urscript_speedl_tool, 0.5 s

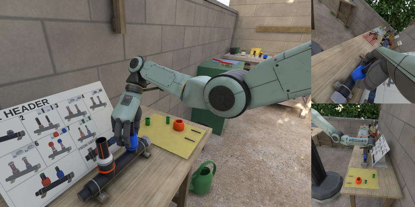R -85 368 478, 0 100 0, -40 0 -92, 47, tips 19 22 149, 31 89 150, 8 88 150, -13 48 80. Base. Camera 475, 1 43 90, 100 -2 0

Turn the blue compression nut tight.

speedl(in_tool([0.000, -0.001, 0.002, 0.01, 0.01, 1.17]), a=5)
rq_move(191)
set_thumb([0.005, 0.045, -0.010])
set_index([-0.002, -0.020, -0.004])
set_middle([-0.002, -0.020, -0.007])
set_ring([0.000, 0.000, -0.008])
set_base([0.000, 0.000, 0.000])
